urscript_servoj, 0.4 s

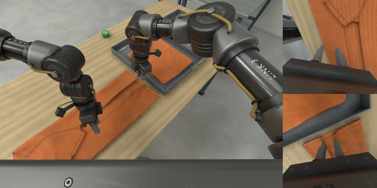R joints 89 -9 -113 56 -70 12 34, 584 1 76, 0 0 -100, -84 -54 0, 24. L joints 91 30 -113 132 -65 2 113, 308 181 96, -29 -8 -95, 92 23 -30, 37. Torso joints 764. Base. Head 0 58. Camera 119 0 645, 53 0 -85, 0 -100 0
servoj([1.5569, -0.1515, -1.9784, 0.9735, -1.2214, 0.2125, 0.5907]) # right
rq_move(199) # right
servoj([1.5916, 0.5248, -1.9659, 2.3032, -1.1390, 0.0430, 1.9687]) # left
rq_move(170) # left
set_torso([0.764])
set_base([0.000, 0.000, 0.0000])
set_head([-0.0017, 1.0123])

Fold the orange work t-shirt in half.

servoj([1.5807, -0.0261, -1.9266, 1.2499, -1.2346, 0.1204, 1.0125]) # right
rq_move(175) # right
servoj([1.6548, 0.5127, -1.9678, 2.1835, -1.1910, 0.0018, 1.8325]) # left
rq_move(159) # left
set_base([0.000, 0.000, -0.0006])
